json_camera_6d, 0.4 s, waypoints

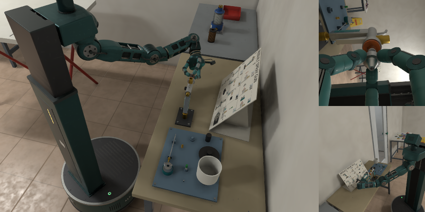R 169 -160 1255, -24 68 -69, -55 -68 -48, 19, tips 0 -17 152, 15 9 152, -16 9 152. Base. Camera 1735, 2 -71 -70
{"arm": {"position": [0.169, -0.160, 1.255], "rotation": [0.800, -0.269, -0.537, -0.551, -0.683, -0.479], "gripper": 0.019, "thumb": [0.000, -0.017, 0.152], "index": [0.015, 0.009, 0.152], "middle": [-0.016, 0.009, 0.152]}, "base": [0.000, 0.000, 0.000]}

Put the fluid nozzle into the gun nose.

{"arm": {"position": [0.168, -0.157, 1.251], "rotation": [0.800, -0.269, -0.536, -0.551, -0.683, -0.479], "gripper": 0.004, "thumb": [0.000, -0.007, 0.147], "index": [0.003, -0.001, 0.145], "middle": [-0.005, 0.001, 0.147]}, "base": [0.000, 0.000, 0.000]}
